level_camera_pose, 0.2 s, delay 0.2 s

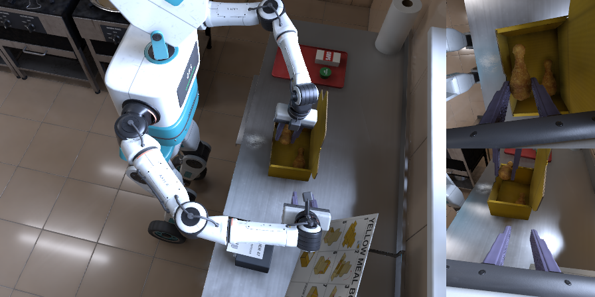R 224 1187 491, 11 70 71, 99 1 -17, 41. L 190 1216 730, -12 99 2, 98 12 -16, 43. Base. Camera 2185, -2 87 49, 100 2 0
R556797373511570571599501483041 L547804432488599502598512484043 B500500500

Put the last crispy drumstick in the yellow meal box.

R556797373512570571599500483041 L546805420488599502598512484042
